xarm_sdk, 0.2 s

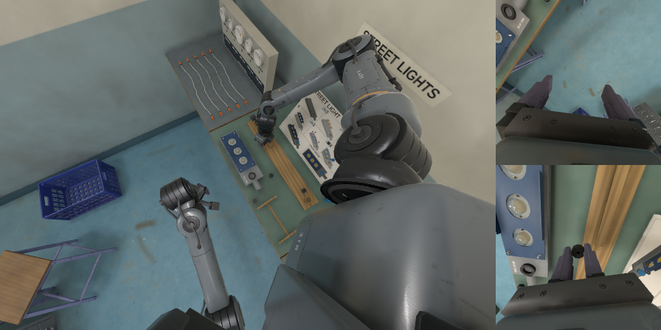R 293 -472 897, 0 -1 -100, -27 -96 1, 24. L 389 -53 1056, 0 0 -100, 0 100 0, 94. Base. Camera 183 -50 1725, 15 -32 -94, -91 -42 0
right.set_servo_cartesian([293.1, -471.7, 896.7, 179.6, -0.2, -15.6])
right.set_gripper_position(215)
left.set_servo_cartesian([388.5, -53.3, 1056.0, 180.0, 0.0, 180.0])
left.set_gripper_position(850)
base.move(0.0, 0.0, 0.0)

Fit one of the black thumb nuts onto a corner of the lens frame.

right.set_servo_cartesian([334.9, -478.6, 896.7, 179.6, -0.2, 6.9])
right.set_gripper_position(155)
left.set_servo_cartesian([388.4, -53.1, 1055.8, 180.0, 0.0, 180.0])
base.move(0.1, 0.0, 0.0)
